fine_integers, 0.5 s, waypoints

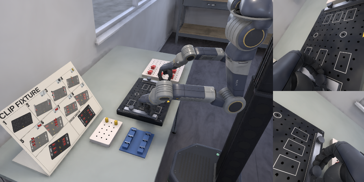R 386 -65 36, -1 0 -100, 98 -20 -1, 18, tips 15 30 124, 24 64 125, 6 63 124, -10 42 56, -22 42 51. L 389 237 34, 0 1 -100, -76 65 0, 18, tips 15 -30 124, 23 -64 125, 6 -62 125, -10 -42 56, -22 -42 51. Base. Camera 196 962 709, 28 -76 -59, -94 -35 1
38588,-6509,3610,-24254,-19838,38,1824,1472,3018,12414,2383,6359,12545,618,6325,12419,-1015,4207,5624,-2169,4152,5132,38884,23673,3438,-13031,28515,85,1778,1470,-3038,12379,2338,-6403,12464,588,-6229,12459,-1005,-4210,5628,-2177,-4156,5136,0,0,0

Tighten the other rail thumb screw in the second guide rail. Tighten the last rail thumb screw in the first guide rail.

38681,-6509,3627,-30233,-8581,65,301,1662,3837,12140,2359,5872,12369,620,6059,12254,-1027,4357,5565,-2099,4070,5199,38955,23564,3535,-689,31421,-44,319,1475,-3880,12130,2290,-5996,12364,590,-5969,12357,-1013,-4237,5594,-2126,-4113,5162,3,-1,0
